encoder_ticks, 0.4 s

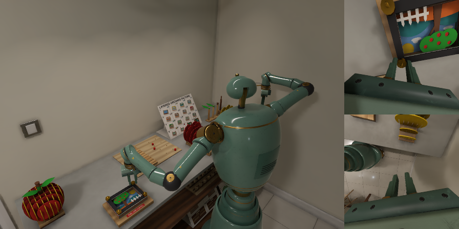R joints 44 119 -28 112 -100 109 -65, 315 -512 289, 0 0 -100, 61 -79 0, 18. L joints 153 122 -128 97 112 -129 -165, 266 634 71, -1 0 -100, 21 98 0, 24. Torso joints 279. Base. Camera -654 886 952, 78 -45 -44, -51 -86 -2
2551,3398,1730,3324,914,3288,1303,18,3789,3440,593,3153,3319,581,173,24,279,0,0,2048

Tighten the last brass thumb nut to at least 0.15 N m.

2551,3398,1730,3325,915,3289,1303,18,3702,3405,614,3151,3322,668,645,38,279,0,0,2048
